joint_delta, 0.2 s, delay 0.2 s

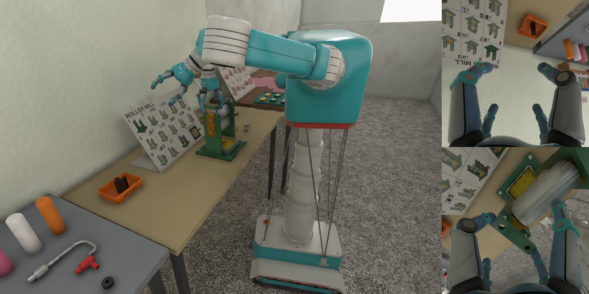R joints 91 15 -71 77 -91 91 95, 440 44 261, 1 1 -100, -96 27 -1, 83, tips 0 -49 123, 76 0 122, 0 48 123, -78 0 121. L joints 97 67 -85 121 -128 75 -135, 546 237 381, 77 10 -63, -53 66 -54, 96, tips 0 55 123, 55 0 123, 0 -55 123, -55 0 123. Torso joints 490. Base. Camera 152 1015 619, 22 -84 -49, -97 -22 -6

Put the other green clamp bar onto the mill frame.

R494498495500495495500485t500509499i500500500m500487499r500500500 L500500500500500500500501t500501500i500500500r499500500 B500500500
